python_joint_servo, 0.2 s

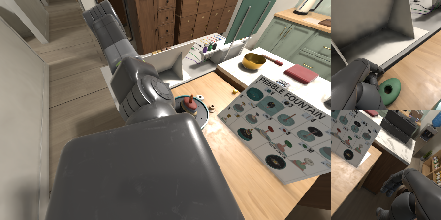R joints 93 89 -74 129 -85 67 -155, 349 -299 304, -4 13 -99, 94 33 0, 30, tips 15 24 124, 24 69 125, 6 70 125, -10 40 66, -22 40 60. L joints 48 109 -125 124 155 53 9, 139 555 15, 47 -5 -88, -12 -99 0, 68, tips 16 10 123, 15 -102 125, 6 -43 74, -10 -41 66, -21 -39 59. Torso joints 386. Base. Head 75 56. Camera 7 69 606, 15 53 -83, 96 -26 0
right.servo_j([1.621, 1.561, -1.291, 2.248, -1.485, 1.175, -2.711])
right.gripper.move(0.030)
right.move_thumb(0.015, 0.024, 0.124)
right.move_index(0.024, 0.069, 0.125)
right.move_middle(0.006, 0.070, 0.125)
right.move_ring(-0.010, 0.040, 0.066)
right.move_little(-0.022, 0.040, 0.060)
left.servo_j([0.840, 1.905, -2.175, 2.169, 2.698, 0.930, 0.160])
left.gripper.move(0.068)
left.move_thumb(0.016, 0.010, 0.123)
left.move_index(0.015, -0.102, 0.125)
left.move_middle(0.006, -0.043, 0.074)
left.move_ring(-0.010, -0.041, 0.066)
left.move_little(-0.021, -0.039, 0.059)
torso.move(0.386)
base.move(0.000, 0.000, 0.000)
head.move(1.305, 0.983)

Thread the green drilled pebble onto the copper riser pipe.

right.move_thumb(0.015, 0.023, 0.124)
right.move_ring(-0.010, 0.040, 0.065)
right.move_little(-0.022, 0.040, 0.059)
left.servo_j([0.839, 1.906, -2.179, 2.167, 2.691, 0.929, 0.166])
left.move_thumb(0.016, 0.010, 0.124)
left.move_index(0.015, -0.104, 0.124)
